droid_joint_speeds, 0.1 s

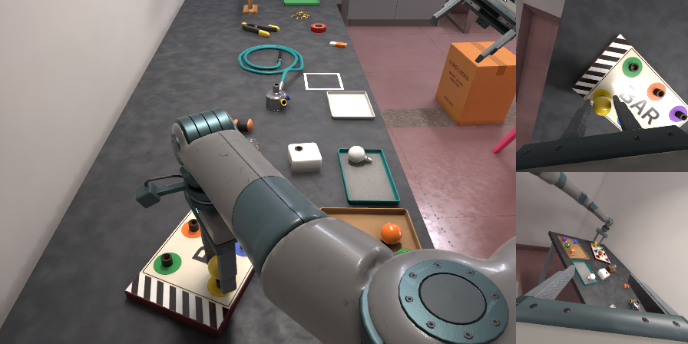R joints 41 29 -13 100 -74 84 -68, 603 -105 253, 0 97 -26, 91 11 41, 128. L joints 73 79 -79 89 -93 85 -90, 522 624 59, 0 0 -100, 98 -18 0, 53. Torso joints 663. Camera 151 827 603, 62 -47 -63, -61 -79 -1

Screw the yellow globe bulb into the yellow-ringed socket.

[0.00, 0.00, 0.00, 0.00, 0.00, 0.00, 0.00, 0.00, 0.00, 0.00, 0.00, -0.01, 0.00, 0.00, 1.95, 0.59, 0.000]
